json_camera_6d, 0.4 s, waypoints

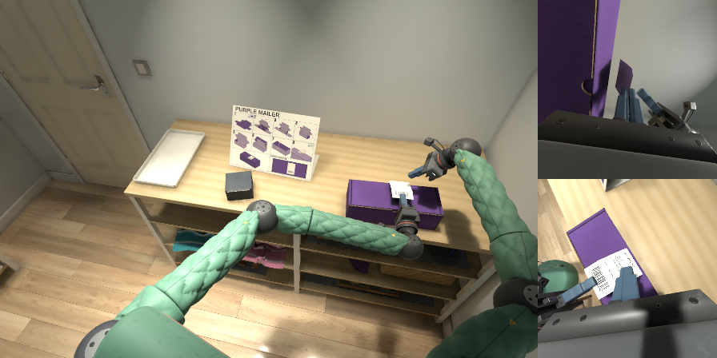R 548 -16 1163, -44 36 83, 51 -66 55, 0. L 505 71 1151, 19 -73 65, -7 -67 -74, 0. Base. Camera 1902, -7 -67 -74
{"right": {"position": [0.548, -0.016, 1.163], "rotation": [-0.741, -0.664, -0.104, 0.511, -0.658, 0.553], "gripper": 0.000}, "left": {"position": [0.505, 0.071, 1.151], "rotation": [-0.980, -0.094, 0.175, -0.067, -0.672, -0.737], "gripper": 0.000}, "base": [0.000, 0.000, 0.000]}

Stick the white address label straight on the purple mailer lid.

{"right": {"position": [0.545, -0.013, 1.170], "rotation": [-0.740, -0.664, -0.106, 0.511, -0.658, 0.553], "gripper": 0.000}, "left": {"position": [0.504, 0.076, 1.153], "rotation": [-0.980, -0.093, 0.174, -0.067, -0.672, -0.738], "gripper": 0.001}, "base": [0.000, 0.000, 0.000]}
